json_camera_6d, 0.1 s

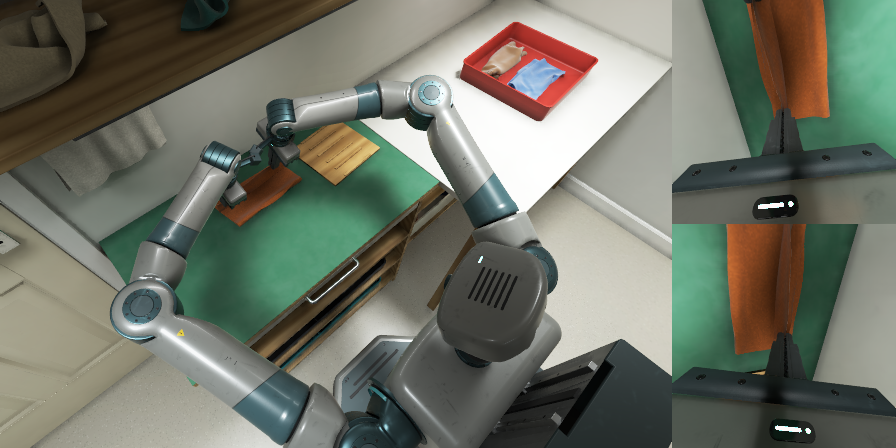R -186 -182 1118, -24 27 93, -63 -78 6, 3. L -310 -66 1048, -24 27 93, 63 78 -6, 2. Base. Camera 903, 0 -52 -85
{"right": {"position": [-0.186, -0.182, 1.118], "rotation": [-0.742, 0.571, -0.351, -0.627, -0.776, 0.063], "gripper": 0.003}, "left": {"position": [-0.310, -0.066, 1.048], "rotation": [0.743, -0.570, 0.351, 0.626, 0.777, -0.064], "gripper": 0.002}, "base": [0.000, 0.000, 0.000]}

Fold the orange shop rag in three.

{"right": {"position": [-0.189, -0.182, 1.123], "rotation": [-0.742, 0.572, -0.349, -0.649, -0.744, 0.159], "gripper": 0.006}, "left": {"position": [-0.313, -0.068, 1.052], "rotation": [0.743, -0.571, 0.349, 0.648, 0.745, -0.159], "gripper": 0.003}, "base": [0.000, 0.000, 0.000]}
